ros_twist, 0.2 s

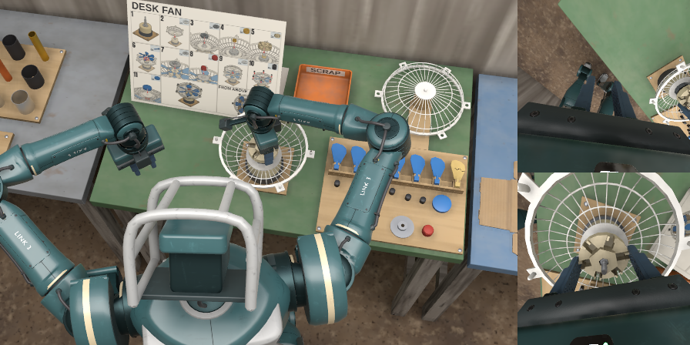R 468 -158 118, 0 0 -100, 98 19 0, 76. L 406 125 228, 1 1 -100, 33 -94 0, 29. Base. Camera -296 -85 1574, 43 -3 -90, -15 -99 -4

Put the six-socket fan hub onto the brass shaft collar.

right_twist: {linear: {x: 0.000, y: 0.000, z: 0.000}, angular: {x: 0.00, y: 0.00, z: 0.00}}
right_gripper: {position: 0.091}
left_twist: {linear: {x: 0.000, y: 0.000, z: 0.000}, angular: {x: 0.00, y: 0.00, z: 0.00}}
left_gripper: {position: 0.029}
cmd_vel: {linear: {x: 0.000, y: 0.000}, angular: {z: 0.00}}
